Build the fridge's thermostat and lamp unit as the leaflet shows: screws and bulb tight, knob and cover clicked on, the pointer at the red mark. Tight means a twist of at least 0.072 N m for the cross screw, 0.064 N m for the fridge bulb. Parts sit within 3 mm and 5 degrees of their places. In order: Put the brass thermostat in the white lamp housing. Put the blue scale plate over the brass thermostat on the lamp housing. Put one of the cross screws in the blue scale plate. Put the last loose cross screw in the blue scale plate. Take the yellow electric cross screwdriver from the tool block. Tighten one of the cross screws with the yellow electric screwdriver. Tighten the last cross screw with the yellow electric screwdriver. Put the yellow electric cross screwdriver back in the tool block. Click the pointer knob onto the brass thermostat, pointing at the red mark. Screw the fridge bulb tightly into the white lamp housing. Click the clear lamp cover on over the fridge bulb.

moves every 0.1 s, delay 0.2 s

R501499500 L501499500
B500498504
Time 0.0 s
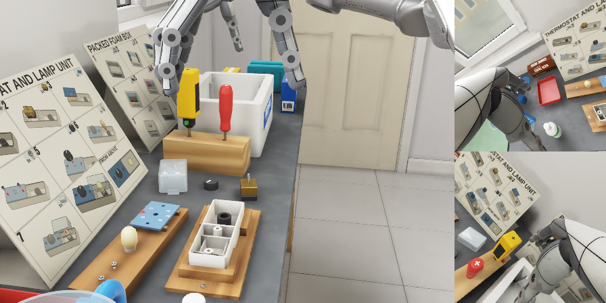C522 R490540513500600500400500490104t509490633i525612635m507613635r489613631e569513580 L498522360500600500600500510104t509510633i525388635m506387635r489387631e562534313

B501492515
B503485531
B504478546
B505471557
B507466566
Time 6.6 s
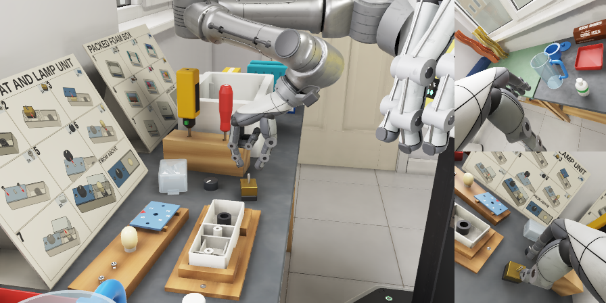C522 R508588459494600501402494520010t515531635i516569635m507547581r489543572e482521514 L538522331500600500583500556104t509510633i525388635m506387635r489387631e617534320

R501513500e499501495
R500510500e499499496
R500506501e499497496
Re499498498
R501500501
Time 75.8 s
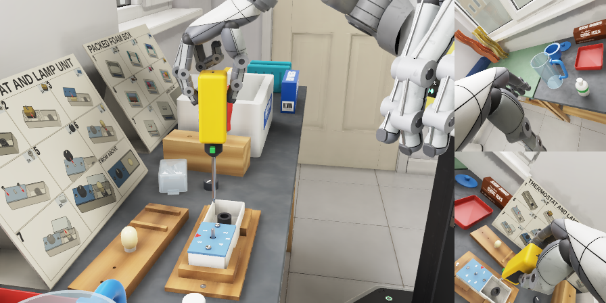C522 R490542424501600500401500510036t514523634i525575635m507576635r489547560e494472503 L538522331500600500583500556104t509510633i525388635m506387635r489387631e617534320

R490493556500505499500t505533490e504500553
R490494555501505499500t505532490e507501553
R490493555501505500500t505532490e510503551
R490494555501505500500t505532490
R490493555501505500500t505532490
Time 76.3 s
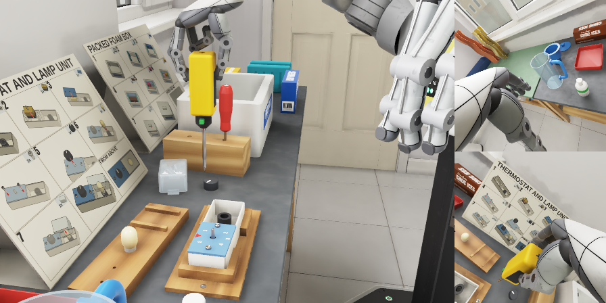C522 R485539452501600500402501519036t514523634i525575635m507575635r489547560e497472532 L538522331500600500583500556104t509510633i525388635m506387635r489387631e617534320

R490494556501505500500t504532490
R491494555501505500500t504532490
R491494555501505500500t504532490
R490493554501505500500t504532490
R491494552501505500500t504532490
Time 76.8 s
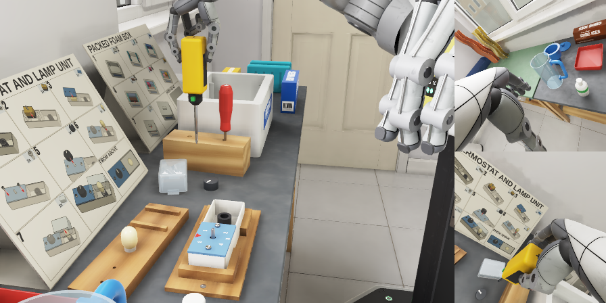C522 R480537481501600500404501527036t514523634i525575635m507575635r489547560e507478560 L538522331500600500583500556104t509510633i525388635m506387635r489387631e617534320

R492495547500504500500t504532490
R494499535500504500500t504532490
R497506519501503501500t504532490
R500509506501502501500t504532490
R501505500t504532490
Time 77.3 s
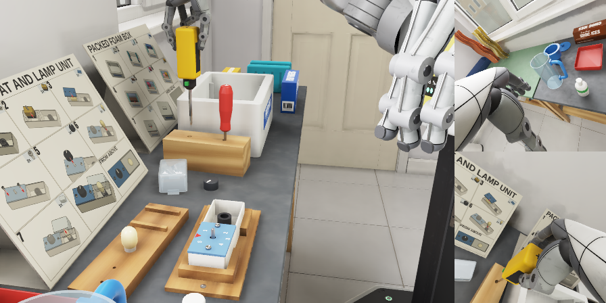C522 R476537501501600500406501534036t514523634i525575635m507575635r489547560e520486577 L538521331500600500583500556104t509510633i525388635m506387635r489387631e617534320

R502500499t504532490
Rt504532490
Rt504532490
Rt504532490
Rt504532490
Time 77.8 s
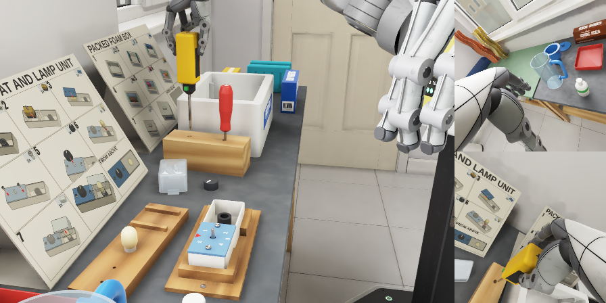C522 R476539501500600501406500535036t514523634i525575635m507575635r489547560e520486577 L538522331500600500583500556104t509510633i525388635m506387635r489387631e617534320

R501498499t504532490
R502498498t504532490
Rt504532490
Rt504532490
Rt504532490
Rt504532490
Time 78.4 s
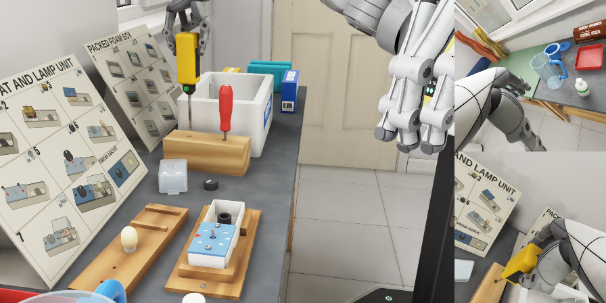C522 R477539501500600501406500535036t514523634i525575635m507575635r489547560e519486577 L538522331500600500583500556104t509510633i525388635m506387635r489387631e617534320

R500502500500499500500t504532490
R499508500500497500500t504532490
R499511500t504532490
R501512500t504532490
R501517500t504532490
R501523500t504532490
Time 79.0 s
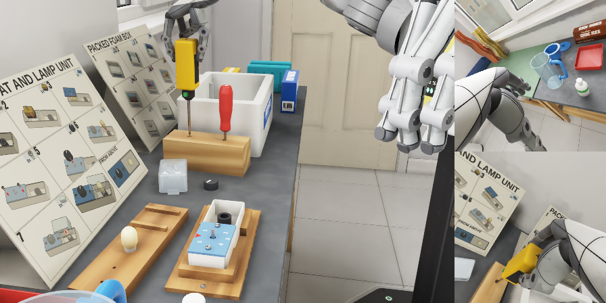C522 R476544501501600501405500532036t514523634i525575635m507575635r489547560e519486577 L538522331500600500583500556104t509510633i525388635m506387635r489387631e617534320

R502526500t504532490
R502524500t504532490
R502519500t504532490i499484496
R502513500t504532490
Rt503532490
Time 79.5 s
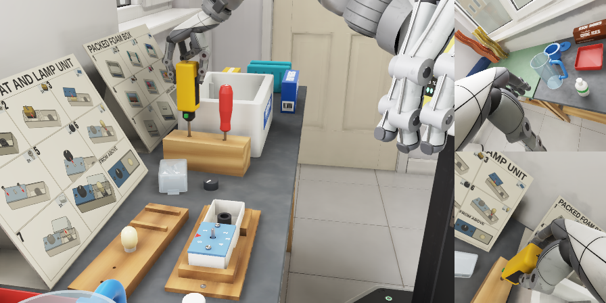C522 R476556501501600501405500532036t514523634i525575635m507576635r489547560e517488576 L538522331500600500583500556104t509510633i525388635m506387635r489387631e617534320

R501500500t503532490
R501498500t503532490
Rt503532490
R502499500t503526493i498487497m499488496
Rt501510498i499495499m500495499
Rt500499500i500501500m500501500
hold
Ri500501500m500501500
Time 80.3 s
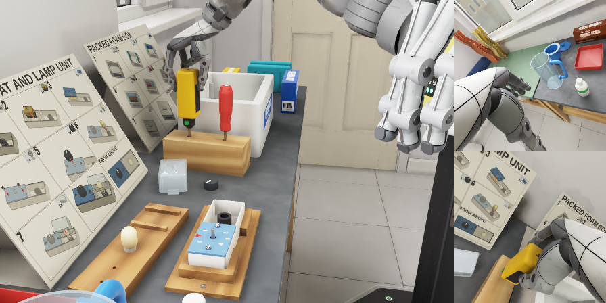C522 R476558501500600501405500532037t514522634i526575636m507576636r489547560e517488576 L538522331500600500583500556104t509510633i525388635m506387635r489387631e617534320

Rt500500499
Rt500498500i500502500m500502500
Rt499495500i500507500m500506500r500499503
Rt499493500i500510499m500509499r500499505
Rm500508499r500499506
Ri500504500m500504500r500499506
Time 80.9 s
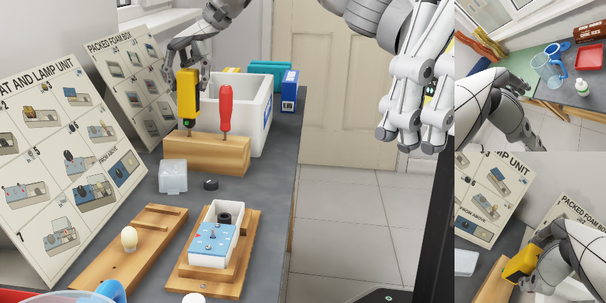C522 R476558501501600501405500532051t513516634i526583636m507583635r489546563e517488576 L538522331500600500583500556104t509510633i525388635m506387635r489387631e617534320

Rt500499500r500499505
R501498500r500498504
R501492500t500501500
R501485500
R501478501r500500501
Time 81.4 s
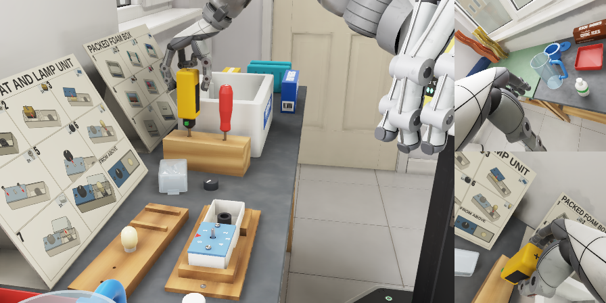C522 R476557501501600501405500532058t513513634i526587636m507588635r489544571e517488576 L538522331500600500583500556104t509510633i525388635m506387635r489387631e617534320

R501474501
R501476500
R501482500
R501490500
hold
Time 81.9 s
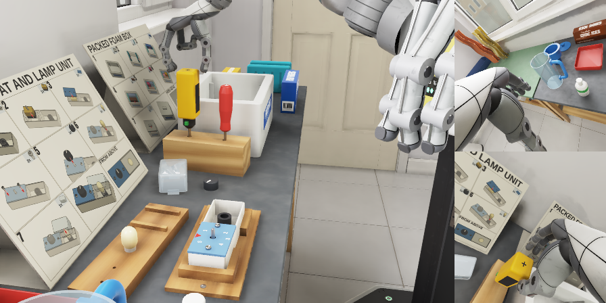C522 R476547501501600500405500532057t513514634i526587636m507588635r489544571e519487577 L538522331500600500583500556104t509510633i525388635m506387635r489387631e617534320

hold
hold
R503494496500502500500t500503501i500497500m500497500e496494494
R505490490500505500500t500503501i500499500m500498500
R510491479500512500500t501513499i499494499m499494499r500500498
R515496468500519500500t500502500i500497500m500497500r500499500
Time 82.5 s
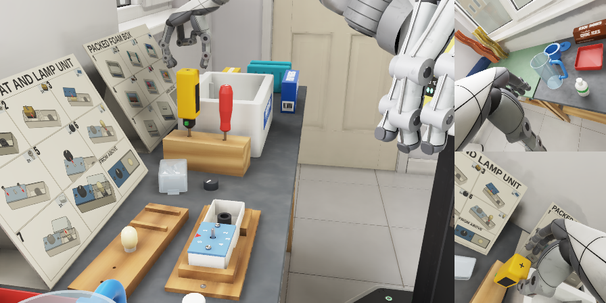C522 R476544500501600500406501534054t513515634i526586636m507586635r489544571e517485575 L538522331500600500583500556104t509510633i525388635m506387635r489387631e617534320

R519499459500524500500t500505499i500496500m500496500r500499500
R520504456500526500500t499496500i501500500m500500501r500500501
R517518463501522500500t500498500m500501500e467491435
R513534474501515500500i500501500e474502448
R509545484500509500500e479511461
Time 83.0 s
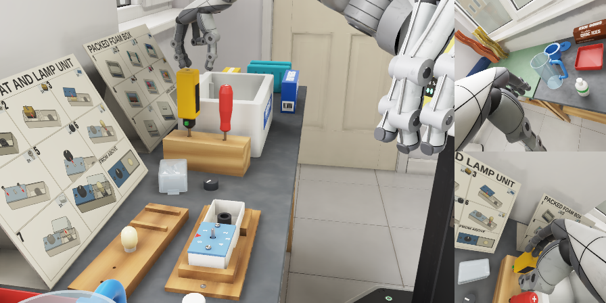C522 R484544482500600499425501566045t514521634i526582635m507582636r489543571e500477546 L538522331500600500583500556104t509510633i525388635m506387635r489387631e617534320

R507549488499507500500
R506549490499506500500
R506549490500505500500
R506549490500505499500
R506548490499505500500
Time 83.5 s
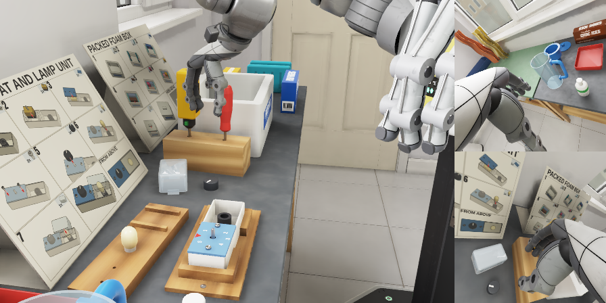C522 R487568474500600500436500577047t513519634i526583635m507583635r489543571e489486528 L538522331500600500583500556104t509510633i525388635m506387635r489387631e617534320

R505543492499505500500
R504536494499504500500
R502526498500503500500e495515485
R501517500500502500500
R501508500
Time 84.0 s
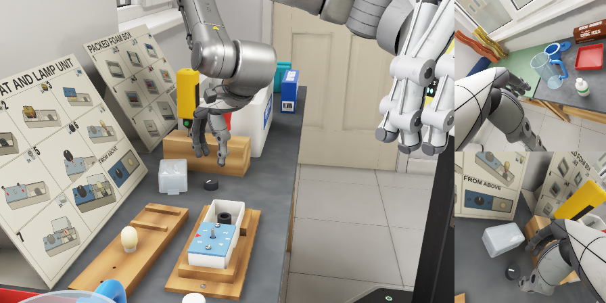C522 R490591469501600500443500582047t513519634i526583635m507583635r489543571e484499517 L538522331500600500583500556104t509510633i525388635m506387635r489387631e617533320

hold
R501499501
hold
hold
hold
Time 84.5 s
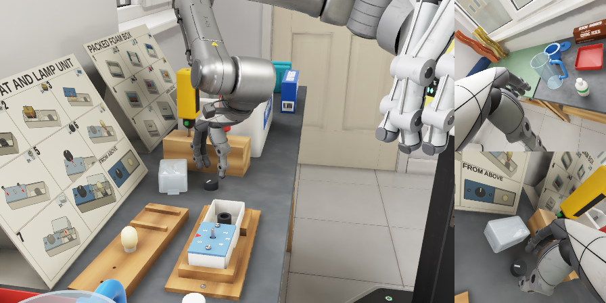C522 R490594469501600500444500583047t513519634i526583635m507583635r489543571e484500516 L538522331500600500583500556104t509510633i525388635m506387635r489387631e617533320

R500499501
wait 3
R501505500
R501510499
R501514499
R500514500499501501500
R500513501
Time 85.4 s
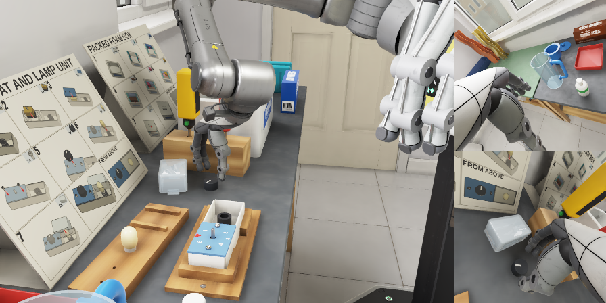C522 R490597469501600500444500583047t513519634i526583635m507583635r489543571e483503515 L538522331500600500583500556104t509510633i525388635m506387635r489387631e617533320

R501510501500500500500
R501506501
hold
hold
R501500500
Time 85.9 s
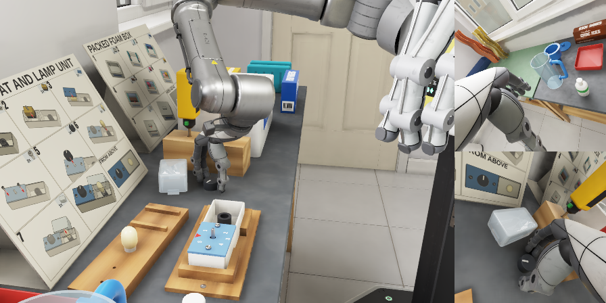C522 R489603469500600500445500583047t513519634i526583635m507583635r489543571e483506514 L538522331500600500583500556104t509510633i525388635m506387635r489387631e617533320

Rt500502500i500498500m500498500
Rt501505500i500495500m500495500
Rt501508500i500491500m500492500
Rt502510500i500489500m500490500
R500500500
Rt501509498i499495499m500495499r500500499
Rt502519494i498491497m500492496r500500497
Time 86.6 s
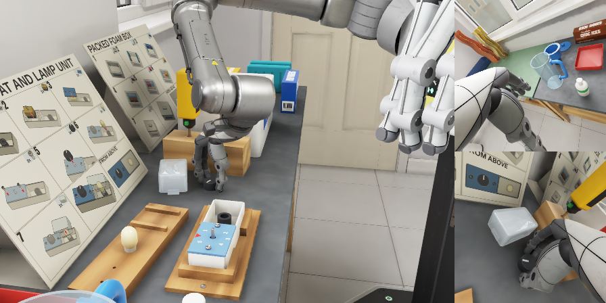C522 R490603469500600500444500583029t515528634i526573636m507573635r489543571e483506513 L539522331500600500583500556104t509510633i525388635m506387635r489387631e617534320

R501499500t502526491i498487496m499488495r500500497
R501491500t502524492i498486496r500500497
R501483499500501501500t502524492i498485496m499488496r500500497
R501476490500505501500t501523492r500500497
R502474479500511500500t501524492r500500497
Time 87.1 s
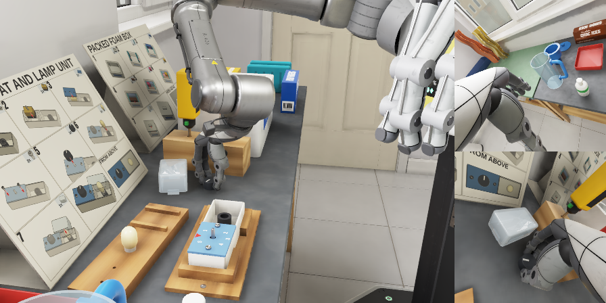C522 R489601468500600500445500583022t516532633i526572635m506569634r489543568e483504514 L538522331500600500583500556104t509510633i525388635m506387635r489387631e617533320

R502474466500518499500t501524491m501491496r500501497
R502477457500522500500t501524491r500501497e502497461
R503479452500524500500t501524492r500501497e506490451
R504480451500525500500t501523492e508490452
R503482449499525500500t501523492r500501498e511491451
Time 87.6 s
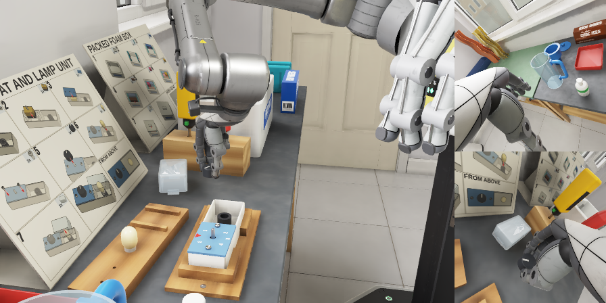C522 R490588453500600500469500595022t516532633i526572635m507569634r489544563e484500498 L538522331500600500583500556104t509510633i525388635m506387635r489387631e617534320

R503486450499525500500t501523492r500502499e512498453
R502490449499524500500t501523492
R503494448499524500500t500522492
R503497448499523500500t500522492
R503498450499523500500t500522492e519514455
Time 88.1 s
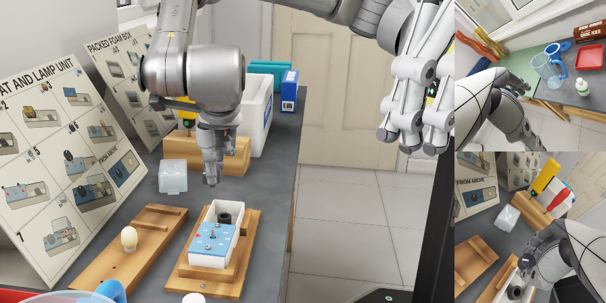C522 R491581426500600501514499599022t516532633i526572635m507569634r489547560e490500474 L539522331500600500583500556104t509510633i525388635m506387635r489387631e617534320

R502500456498521501500t500522493e519513459
R502502464498518501500t500522493e516517467
R501508479499515501500t500522493m499491497
R500512493499511501500t500522493i498486496
R500510501499506500500t500523493
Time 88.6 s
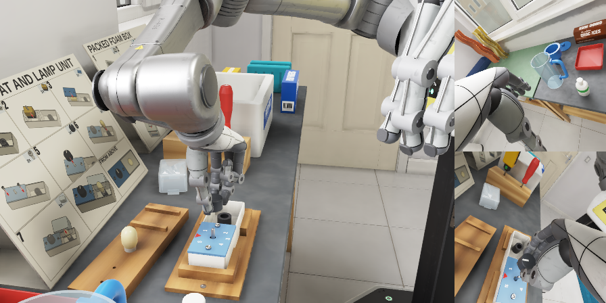C522 R492581403501600500549499587022t516532633i526572635m507569634r489547560e498508456 L539522330500600500583500556104t509510633i525388635m506387635r489387631e617533320

Rt500522493
R500500502499500500500t500522493
Rt499521493
Rt499521493i498487496m501492497
R500503502500499501500t499521493
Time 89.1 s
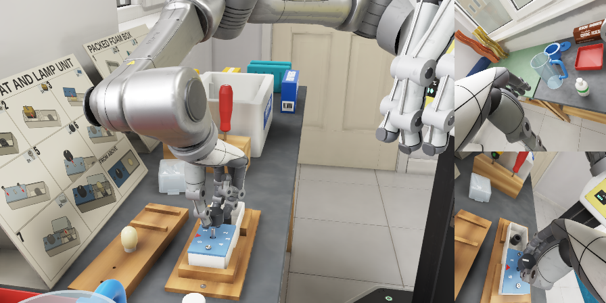C522 R492584402500600500556500583022t516532634i526572635m506569635r489547560e497510457 L539522331500600500583500556104t509510633i525388635m506387635r489387631e617533320

R500506501500498501500t499521493
R501508501t499521493
R501506501t499521493
R500503502t499520493
Rt499520493
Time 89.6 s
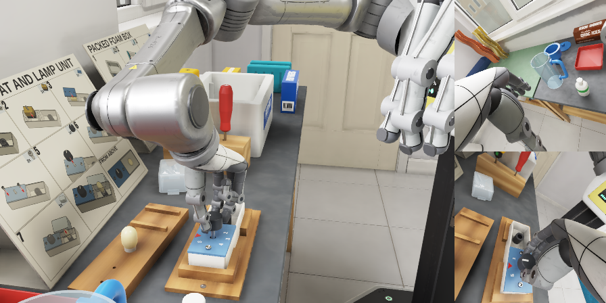C522 R492587401499600500554500584022t516532634i526572635m507569635r489547560e497512456 L539522331500600500583500556104t509510633i525388635m506387635r489387631e617533320

Rt499520493
Rt498514496i498491497m500496498
Rt498514496
Rt498514496
Rt498515495i498490497m500494498
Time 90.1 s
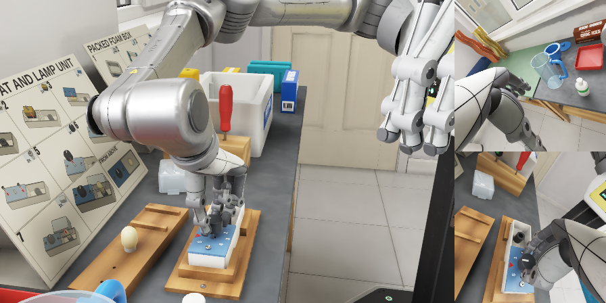C522 R491587402499600500554501584023t516532633i526572635m507570635r489547560e497512456 L539522331500600500583500556104t509510633i525388635m506387635r489387631e617533320

Rt498516495
Rt498516495
R501500502t498516495
Rt498516495
Rt498516495
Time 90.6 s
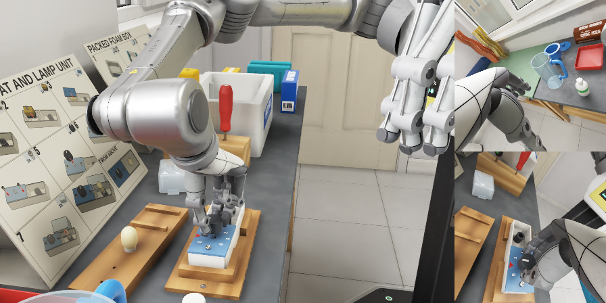C522 R492587402499600500554501584023t516532633i526572635m507570634r489547560e497512456 L539522331500600500583500556104t509510633i525388635m506387635r489387631e617533320

R500499502t498516495
Rt498516495
R500500502t498516495
R501503502t497516495
R501505502t497516495
R500505502t497516495
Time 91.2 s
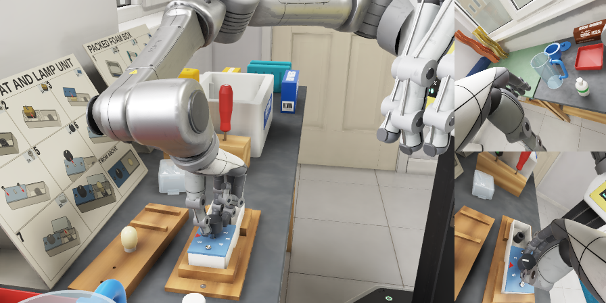C522 R492588402499600500554501584023t516532633i526572635m507570634r489547560e497512456 L539522331500600500583500556104t509510633i525388635m506387635r489387631e617533320

R500505502t497516495
R501505502t497516495
R501504501t497516495
Rt498519494i498489497m499493498
Rt498522493i498487497m499492498
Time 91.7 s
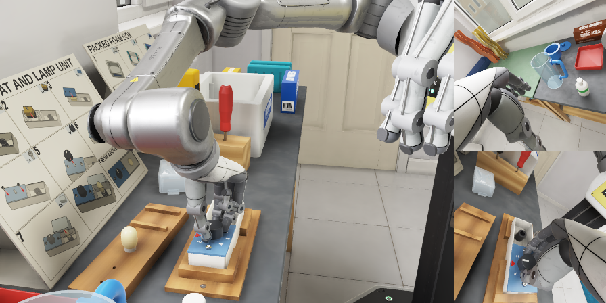C522 R492590402499600500554501584023t515531633i526572635m507569634r489547560e497514456 L539522331500600500583500556104t509510633i525388635m506387635r489387631e617533320

R500503502t498525492i498486496m500491497
Rt498524492
R500499501t498524492m500492497
Rt498524491
Rt498524491
Rt498524492
R501499502t498524492
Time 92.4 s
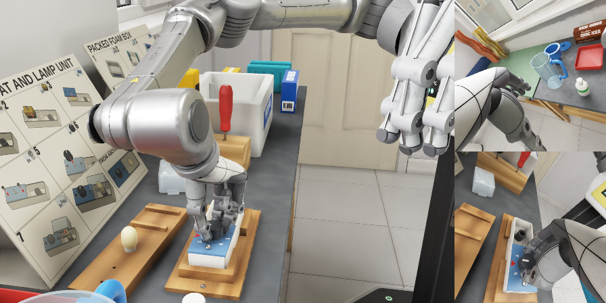C522 R492590402500600500554500584022t516532633i526571635m507569634r489547560e498514456 L539522331500600500583500556104t509510633i525388635m506387635r489387631e617534320

Rt498524492
Rt498524492
Rt498524492
Rt498524491
Rt498513496i499493498m500496498
Rt500500501i500499500m500499500
Rt500499500i500501500m500501500
hold
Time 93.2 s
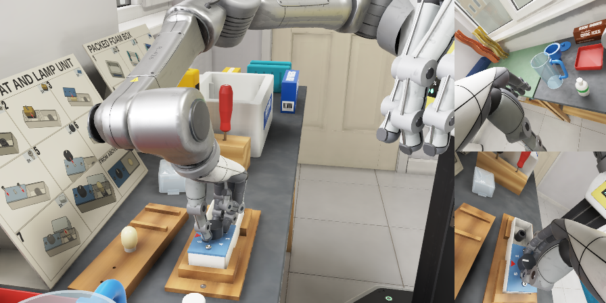C522 R492590402499600500554500584024t515530634i526572635m507569634r489547560e497513456 L539522331500600500583500556104t509510633i525388635m506387635r489387631e617533320

Rt500500499i500501500m500501500
Ri500501500m500502500
Rt499496500i500505500m500506500
R500499501t499491500i500508500m500511500r500498505
Ri499507500m500508500r500497507
Rt499495501i499506501m500504501r500497507
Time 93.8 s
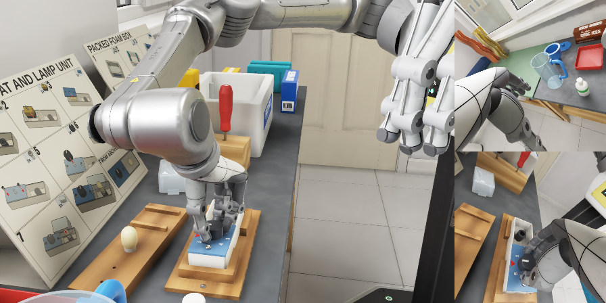C522 R492590402499600500554501584031t515527634i526575635m507574634r489547561e497513456 L539522331500600500583500556104t509510633i525388635m506387635r489387631e617533320

Ri500506501r500499506
Ri500506501
R501498502t500501500i500507501
R501495503i500508501
R501490503
